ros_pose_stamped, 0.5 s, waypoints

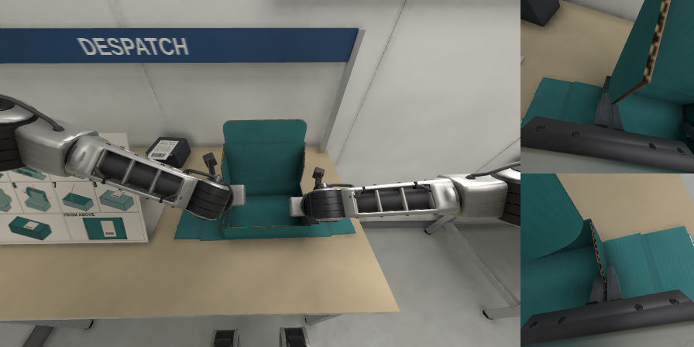R 424 -139 839, 52 1 -85, 1 -100 0, 3. L 438 84 901, 65 0 -76, 1 -100 0, 0. Base. Head -1 46. Camera 118 -2 1310, 70 -2 -72, -3 -100 0
right_pose: {position: {x: 0.4245, y: -0.1390, z: 0.8386}, orientation: {x: -0.962, y: -0.004, z: -0.272, w: 0.002}}
right_gripper: {position: 0.0026}
left_pose: {position: {x: 0.4384, y: 0.0842, z: 0.9007}, orientation: {x: 0.939, y: 0.003, z: 0.345, w: 0.000}}
left_gripper: {position: 0.0000}
base: {forward: 0.0000, left: 0.0000, turn_left: 0.000}
head: {pan: -0.025, tilt: 0.799}

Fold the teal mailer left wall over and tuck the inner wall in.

right_pose: {position: {x: 0.4244, y: -0.1410, z: 0.8366}, orientation: {x: -0.961, y: 0.000, z: -0.276, w: 0.001}}
right_gripper: {position: 0.0000}
left_pose: {position: {x: 0.3897, y: 0.1354, z: 0.9207}, orientation: {x: 0.964, y: 0.003, z: 0.266, w: -0.002}}
base: {forward: 0.0000, left: -0.0004, turn_left: -0.001}
